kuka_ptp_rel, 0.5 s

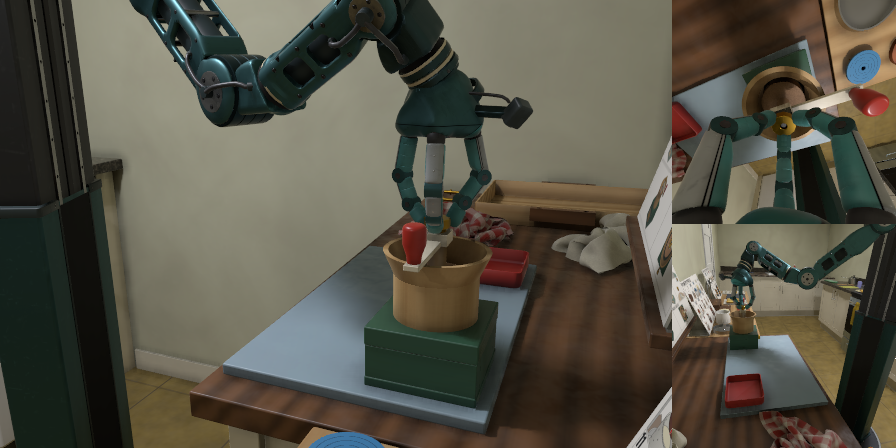R joints 44 42 77 34 -95 130, 508 -325 211, 0 0 -100, -96 -29 0, 22, tips 0 -19 152, 17 10 151, -16 9 152. Torso joints 825. Base. Camera 411 -966 380, -3 96 -27, 100 2 -2

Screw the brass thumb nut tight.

PTP_REL {A1 -2.93, A2 -3.95, A3 7.81, A4 -15.77, A5 8.51, A6 24.89}
GRIP(6.6)
SET_index({index_x 0.6, index_y 0.2, index_z 1.0})
